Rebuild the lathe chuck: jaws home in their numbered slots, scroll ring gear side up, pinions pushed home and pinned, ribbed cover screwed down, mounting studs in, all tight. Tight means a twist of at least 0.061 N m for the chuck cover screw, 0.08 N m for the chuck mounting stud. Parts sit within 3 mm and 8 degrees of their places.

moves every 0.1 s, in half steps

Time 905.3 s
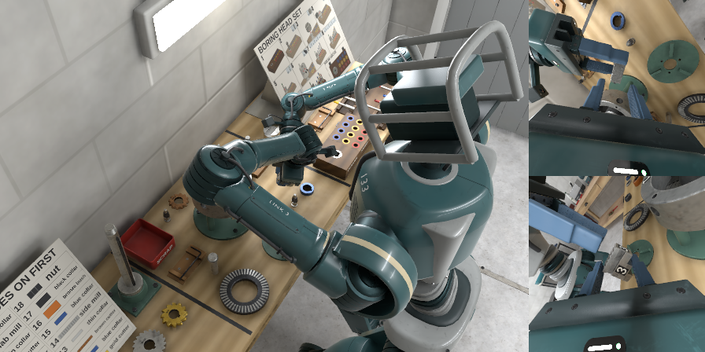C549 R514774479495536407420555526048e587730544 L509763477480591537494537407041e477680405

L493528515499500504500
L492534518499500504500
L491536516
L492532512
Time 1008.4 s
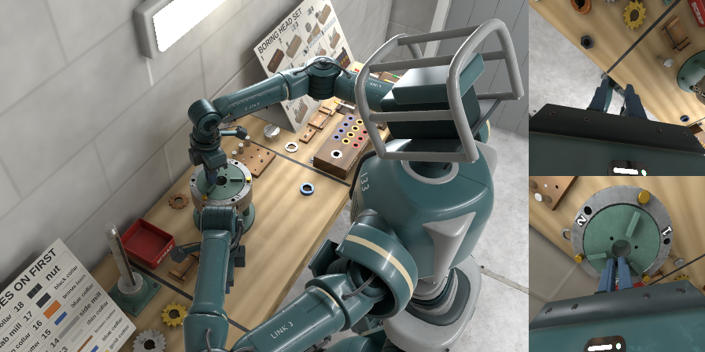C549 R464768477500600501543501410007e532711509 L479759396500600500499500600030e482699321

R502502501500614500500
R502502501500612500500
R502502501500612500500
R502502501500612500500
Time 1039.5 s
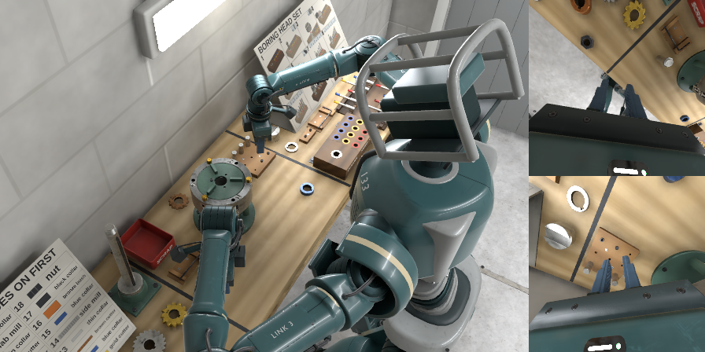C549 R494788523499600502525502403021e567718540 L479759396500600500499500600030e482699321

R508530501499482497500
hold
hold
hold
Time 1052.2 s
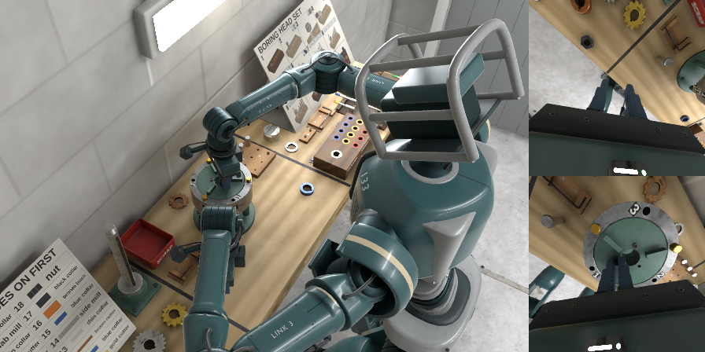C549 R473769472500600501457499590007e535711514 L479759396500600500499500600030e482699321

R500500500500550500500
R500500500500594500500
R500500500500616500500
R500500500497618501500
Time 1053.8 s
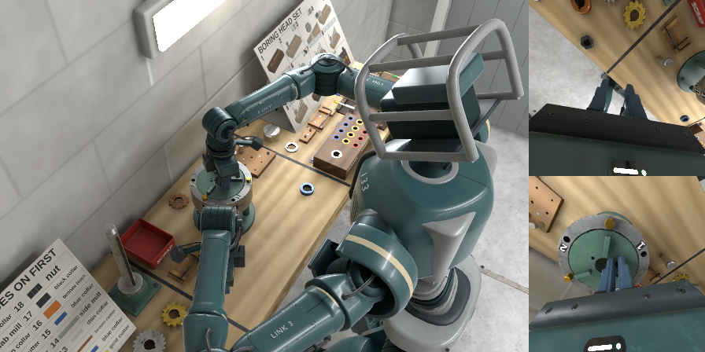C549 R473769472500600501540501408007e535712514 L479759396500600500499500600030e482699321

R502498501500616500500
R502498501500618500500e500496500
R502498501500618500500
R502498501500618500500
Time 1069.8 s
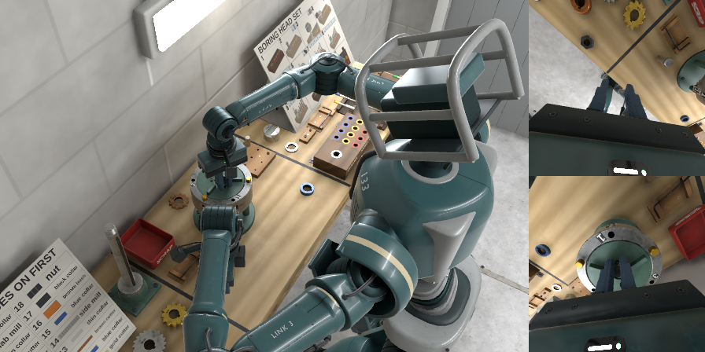C549 R473768472499600501421500438012e535712514 L479759396500600500499500600030e482699321

R500500500501386498500
R500500500501386498500
R500500500500386500500
R500500500500386500500
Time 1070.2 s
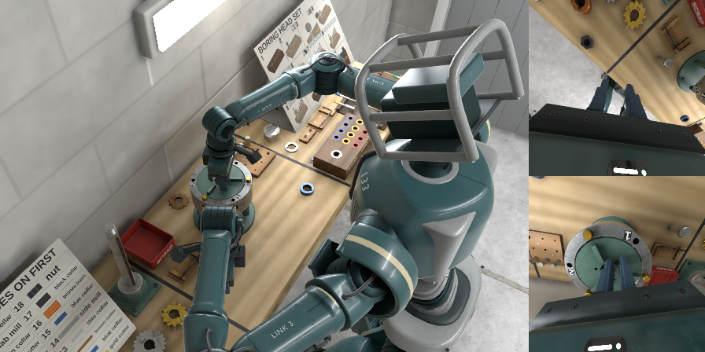C549 R473768472500600501485501401012e535712514 L479759396500600500499500600030e482699321

R500500500500386500500
R500500500500386500500
R500500500502384501500
R500500500502386501500
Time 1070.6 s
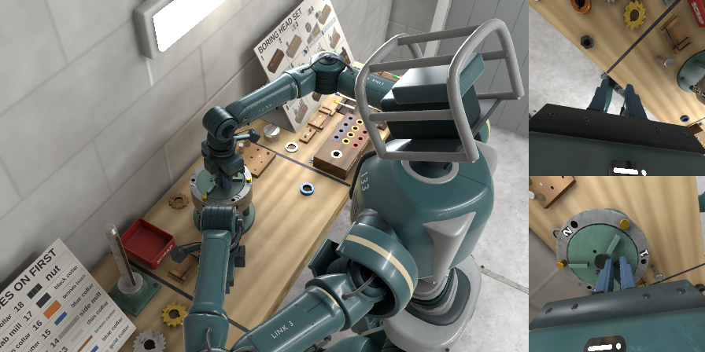C549 R473768472500600501566501425012e535711514 L479759396500600500499500600030e482699321

R500500500501384498500
R500500500501386498500
R500500500500384500500
R500500500500386500500
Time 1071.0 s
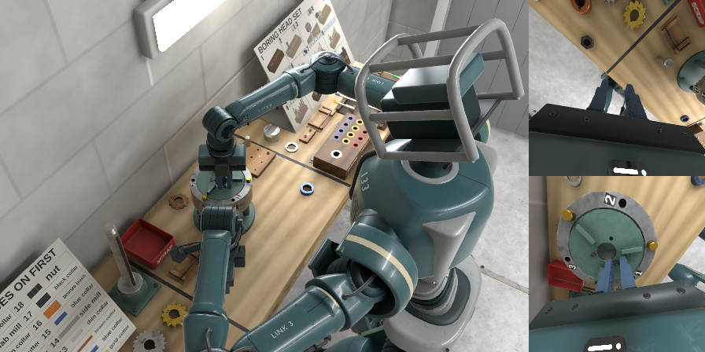C549 R473768472500600501599500513012e535711514 L479759396500600500499500600030e482699321

R500500500500386500500
R500500500500386500500
R500500500503384499500
R500500500503386499500
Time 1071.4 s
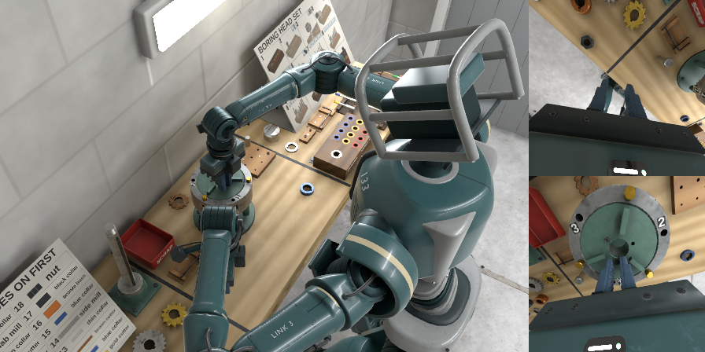C549 R473768472500600502554499584012e535711514 L479759396500600500499500600030e482699321

R500500500500394500488
R500500500500434500500
hold
hold
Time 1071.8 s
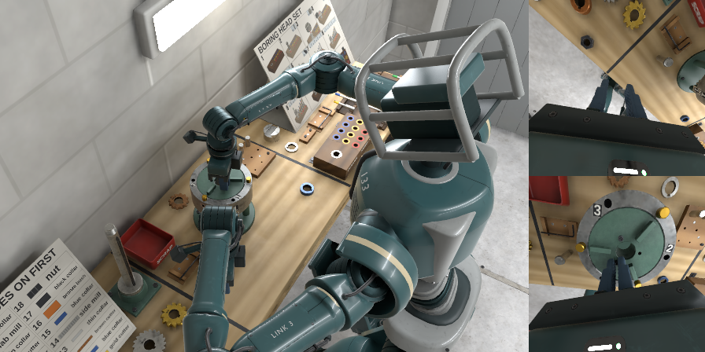C549 R473768472500600501517499599006e535711514 L479759396500600500499500600030e482699321

R500500500500508500500
R500500500500548500500
R500500500500592500500
R500500500500610500500
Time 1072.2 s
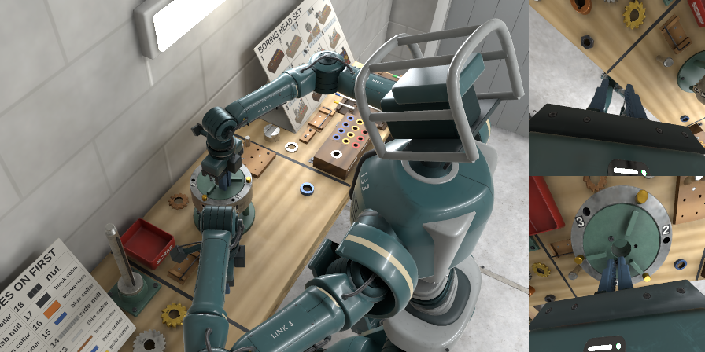C549 R473768472500600502559499580006e535711514 L479759396500600500499500600030e482699321

R500500500499614502500
R500500500499614502500
R500500500497616501500
R500500500497614501500
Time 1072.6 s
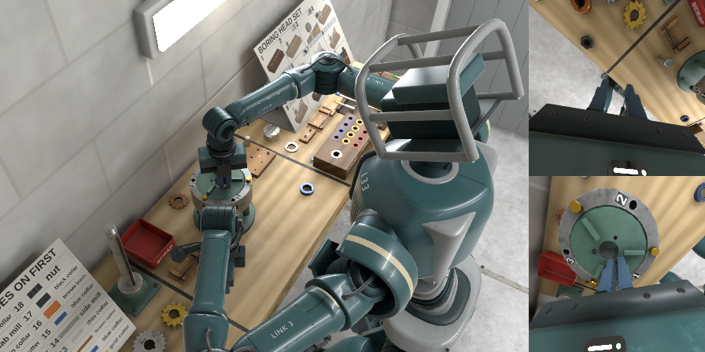C549 R473768472500600501598500518006e535711514 L479759396500600500499500600030e482699321

R500498500499614502500
R500498500500614500500
R500498500500616500500
R500498500499614502500
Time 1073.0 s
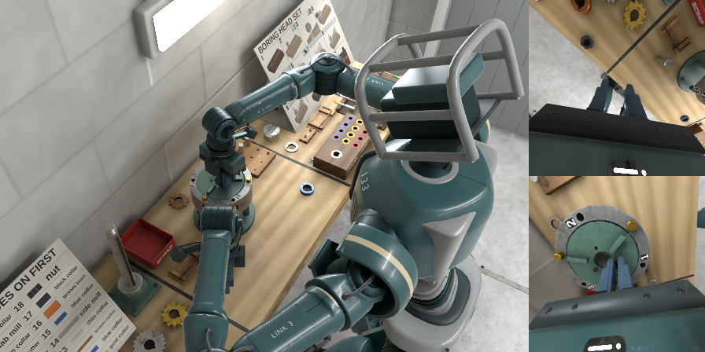C549 R473768472500600501570501428006e535712514 L479759396500600500499500600030e482699321

R500498500499614502500
R500498500499616502500
R500498500500614500500
R500498500498616499500
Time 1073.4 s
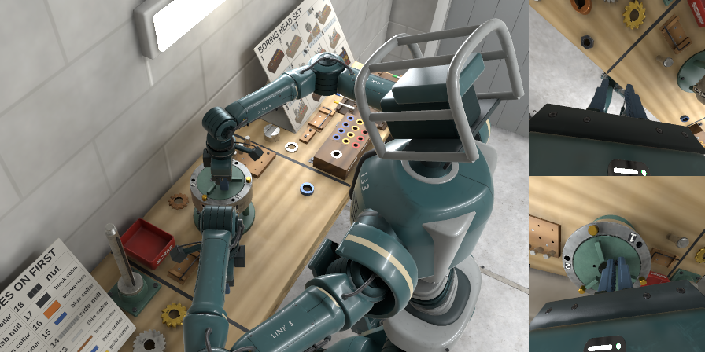C549 R473768472500600501490501400006e535712514 L479759396500600500499500600030e482699321

R500498500499614502500
R500498500499614502500
R500498500500616500500
R500500500500614500500
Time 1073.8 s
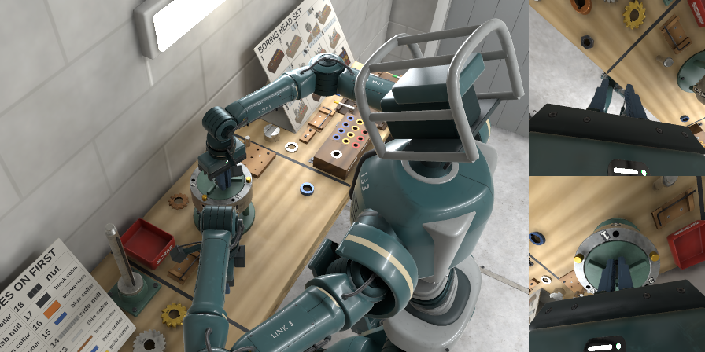C549 R473768472500600502418501443007e535713514 L479759396500600500499500600030e482699321

R500500500500614500500
R501500498497614501500
R500500500499614502500e501492503
R500500500500614500500
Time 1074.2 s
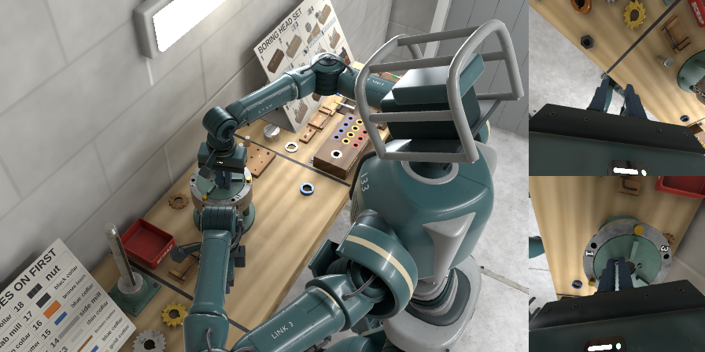C549 R473768472499600502403499526007e535712514 L479759396500600500499500600030e482699321

R500500500498608499500
R500500500500566500500
R502500501500524500500
hold
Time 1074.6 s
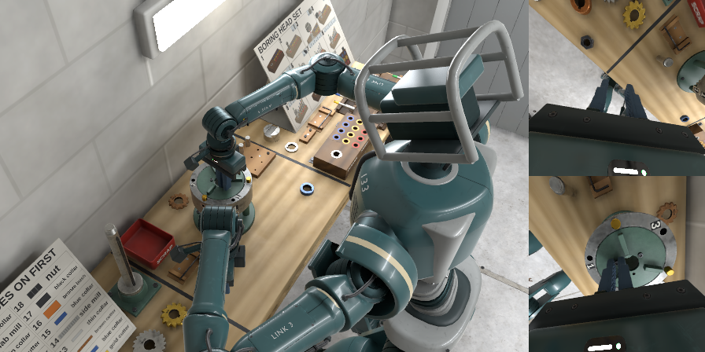C549 R473768472500600501422499562006e535712514 L479759396500600500499500600030e482699321

hold
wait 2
R500500500500500500510
R500500500500500500507
hold
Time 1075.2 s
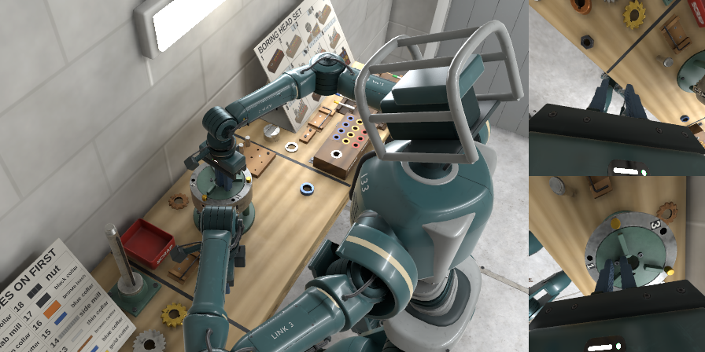C549 R473768472500600501422499562013e535712514 L479759396500600500499500600030e482699321

hold
R500490500500498500500
R501476503
R505470510500490500508
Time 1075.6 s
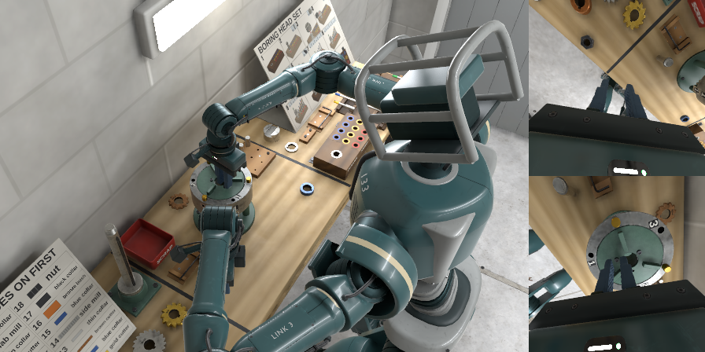C549 R473765472500600501421499561014e535711514 L479759396500600500499500600030e482699321

R510476520500478500500
R519486538498458499500
R527496558496438499500
R534502575496420499500
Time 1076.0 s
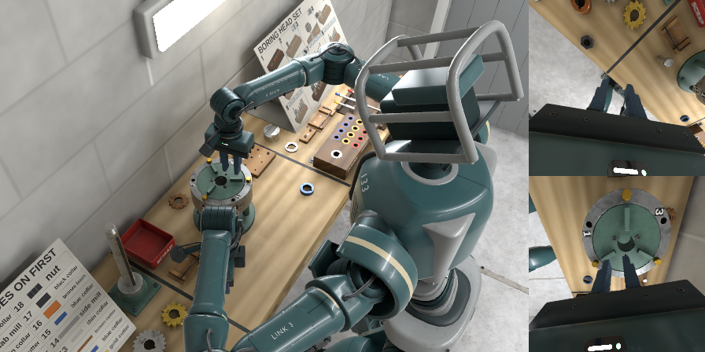C549 R478763482500600499404500528021e541710521 L479759396500600500499500600030e482699321

R540506583496408501500
R541512585497404501500
R539520585499402502500
R534528581499402502500
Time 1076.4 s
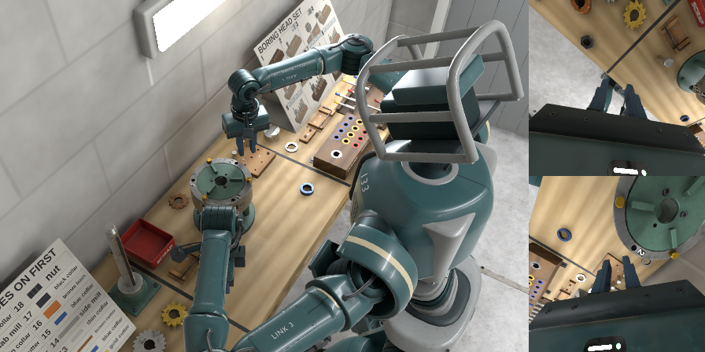C549 R487766500501600497410500457021e553712533 L479759396500600500499500600030e482699321

R532536576499402502500
R532544574501400503500
R529550571503402503500
R528554568503404503500
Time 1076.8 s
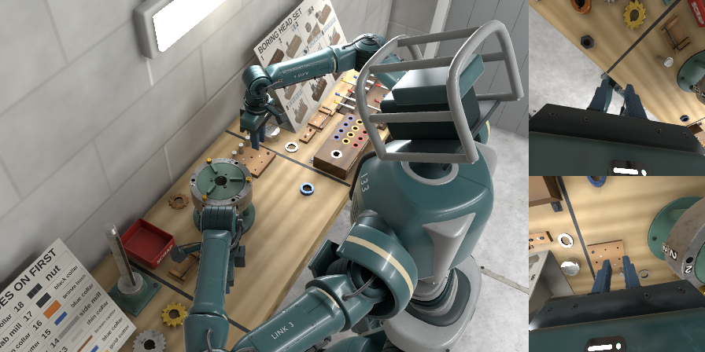C549 R494776516501600499463499407021e564716539 L479759396500600500499500600030e482699321

R526554568503404503500
R523552563501412503500
R520550553502426501500
R515544537504446501500
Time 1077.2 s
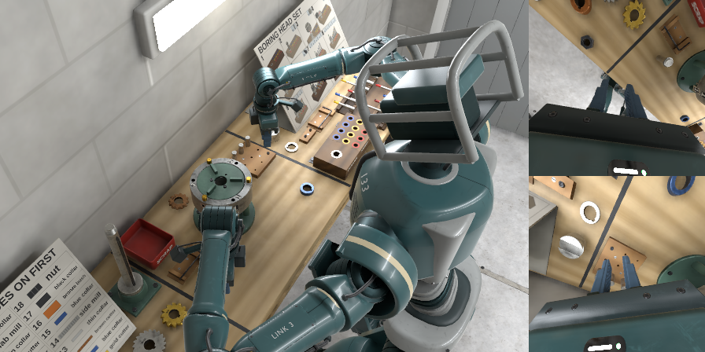C549 R499787529501600500523500403021e572720542 L479759396500600500499500600030e482699321

R508536520502468501500e510508501
R503524509500486500500e504502499
hold
R500502500
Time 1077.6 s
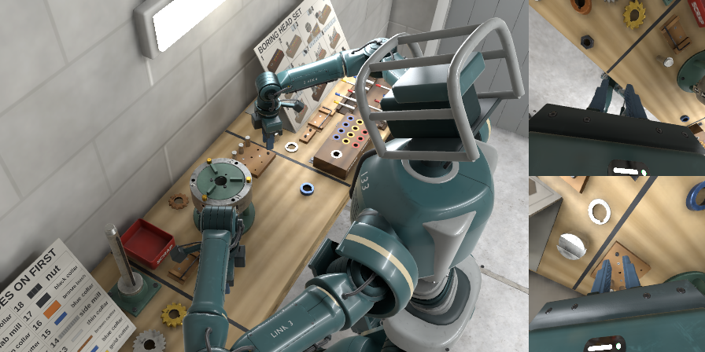C549 R500792531500600500533500406021e573721542 L479759396500600500499500600030e482698322

hold
hold
R500518500
R501538498
R501544498
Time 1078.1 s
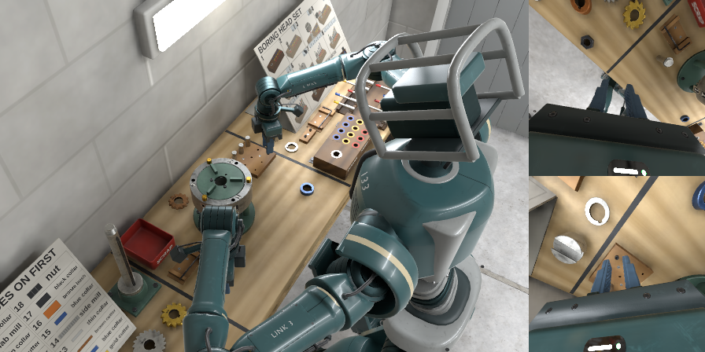C549 R500797531500600500533500406021e572723541 L479759396500600500499500600030e482699322

R500538500
R500522500
hold
hold
R500498500500500500479
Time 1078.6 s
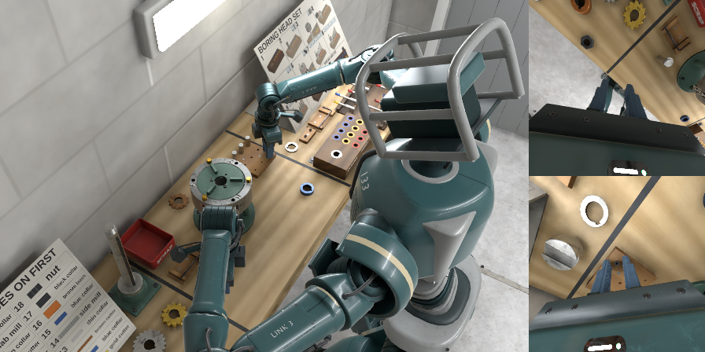C549 R500801531500600500533500406021e572725541 L479759396500600500499500600030e482699321

hold
hold
hold
hold
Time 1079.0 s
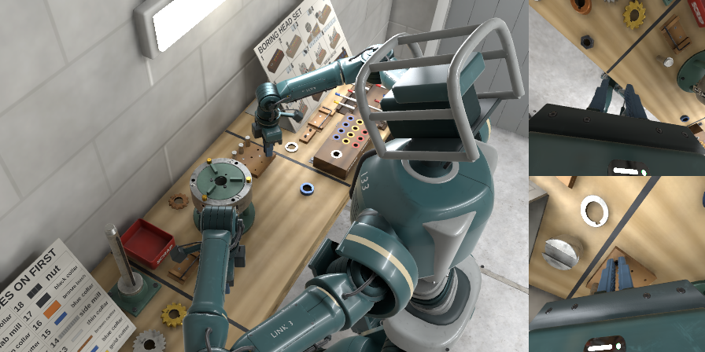C549 R500801531500600500533500406007e572725541 L479759396500600500499500600030e482699321

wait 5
R500502500
hold
R500502500
hold
hold
R500484500
R499466497500498500500
R494448492500486500500
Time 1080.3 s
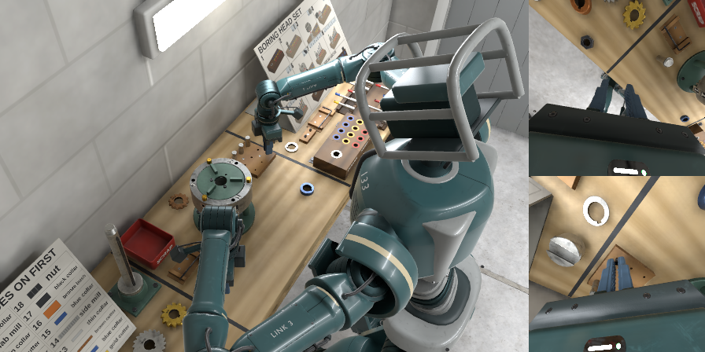C549 R500797531500600500533500406007e572724541 L479759396500600500499500600030e482699322

R487438481500470500500
R477430467500446500500
R468428451499424497500
R463424446499410497500
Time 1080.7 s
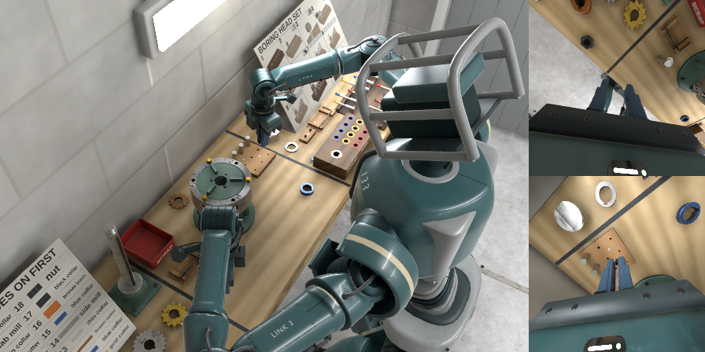C549 R495782524501600500567500426007e568718540 L479759396500600500499500600030e482699322

R461420441498404499500
R463426441498402499500
R465434442498400499500
R465444442498400499500
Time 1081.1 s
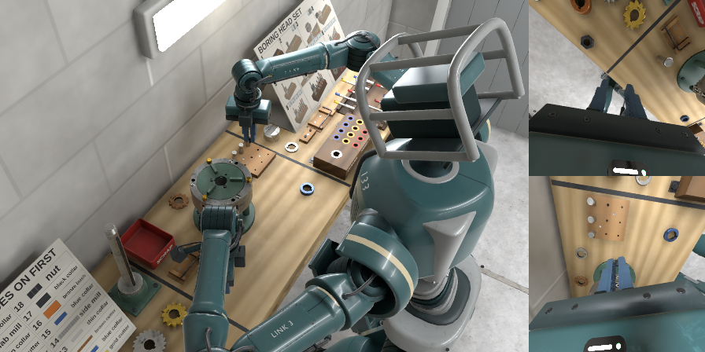C549 R487766511502600499600498491007e557711535 L479759396500600500499500600030e482699322

R466456442500402500500
R470468444499402502500
R472480444497402501500
R473490447497402501500
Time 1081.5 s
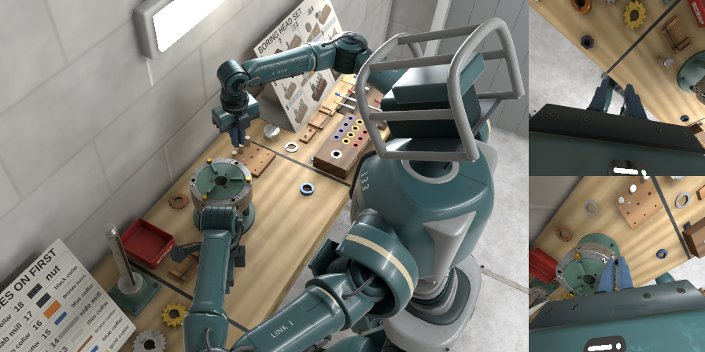C549 R480759498502600500579499562007e548708528 L479759396500600500499500600030e482699322

R475500448499402502500
R477506448501404504500
R479508451501408503500
R482512458499422502500
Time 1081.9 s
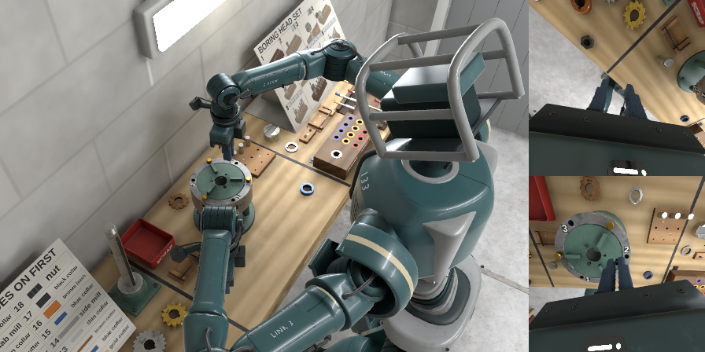C549 R475759487501600501518499598007e541708521 L479759396500600500499500600030e482699322

R486516466499438502500
R490520480500460500500
R493522489500478500500
R497514497
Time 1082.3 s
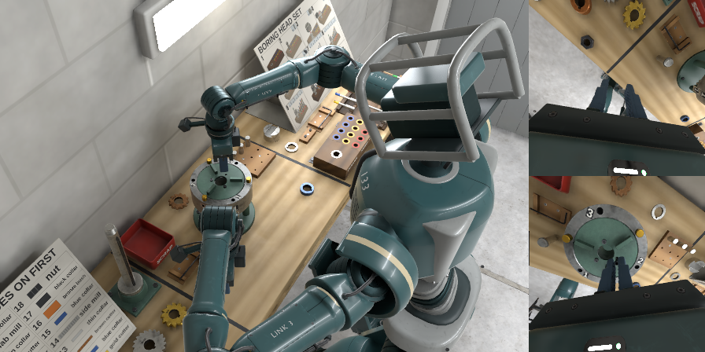C549 R472763482501600500485500599007e538710518 L479759396500600500499500600030e482699322

hold
hold
R506504502
R509508503
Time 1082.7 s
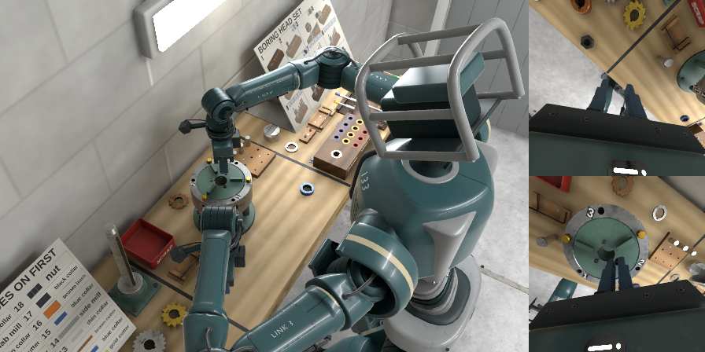C549 R472764482500600500484500599007e538710518 L479759396500600500499500600030e482699321

R508510503
R504510501
R500512500
R500512500
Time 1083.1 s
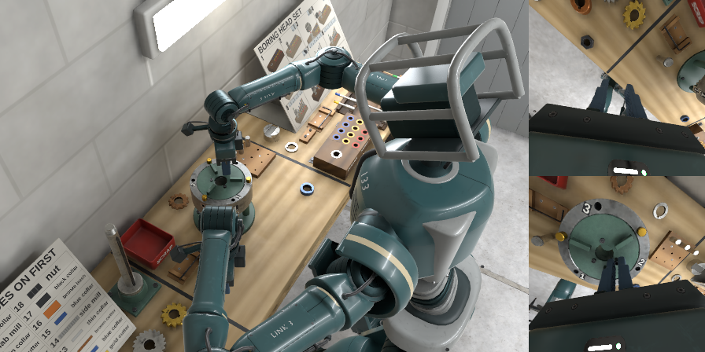C549 R473766482500600500484500599007e539712519 L479759396500600500499500600030e482699321

hold
hold
hold
R500504500
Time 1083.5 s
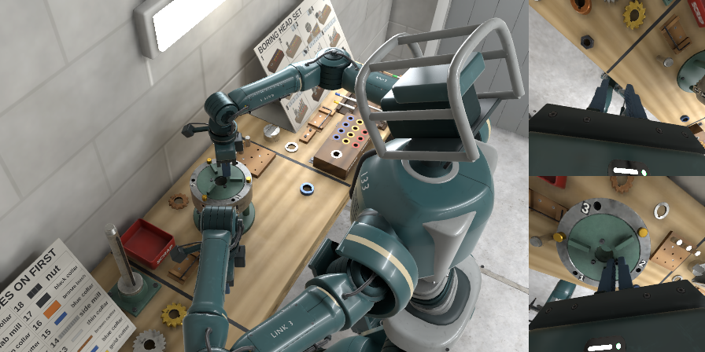C549 R473767482500600500484500599007e539712519 L479759396500600500499500600030e482699321

R500506500500506500500
R500506500500548500500
R500502500500592500500e498492499
R500502500500610500500
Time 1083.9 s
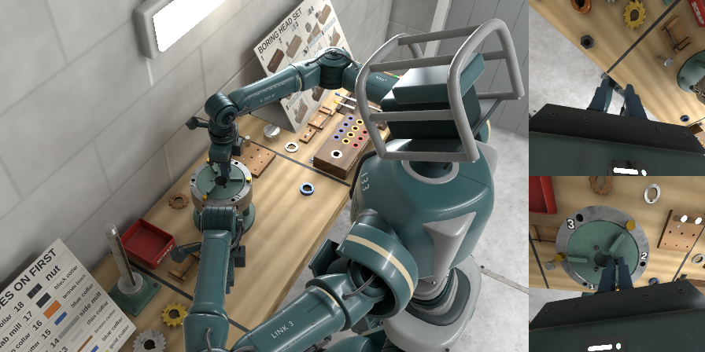C549 R473768482500600500519500598007e539712519 L479759396500600500499500600030e482699321

R500502500500614500500
R501502503500614500500
R501502503500614500500
R501504503499614497500
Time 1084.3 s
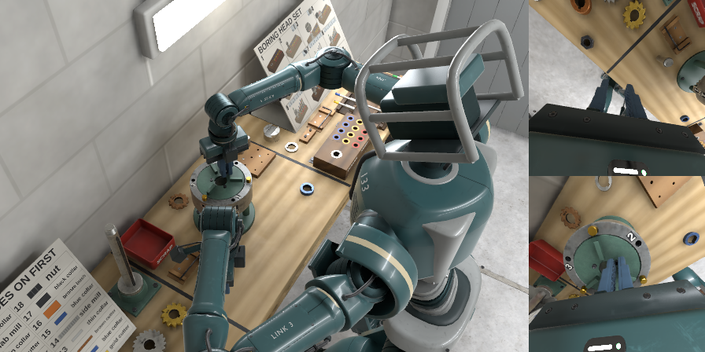C549 R473768482500600501592500539007e539711519 L479759396500600500499500600030e482699321

R501504503498614499500
R501504503500614500500
R501504503501612498500
R501504503501614498500
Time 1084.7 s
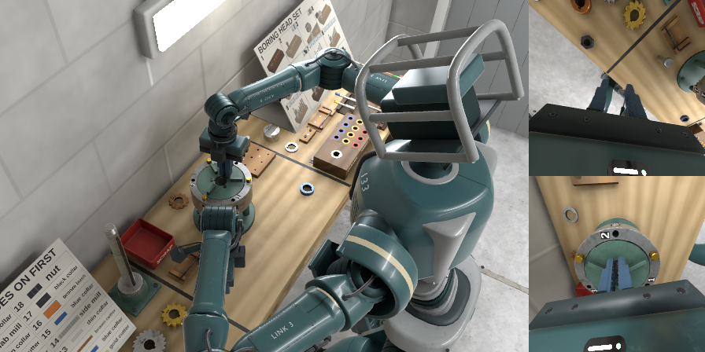C549 R473768482500600500589500455007e539712519 L479759396500600500499500600030e482699321

R501504503501616498500
R502504501501614498500
R502504501500614500500
R502504501500614500500
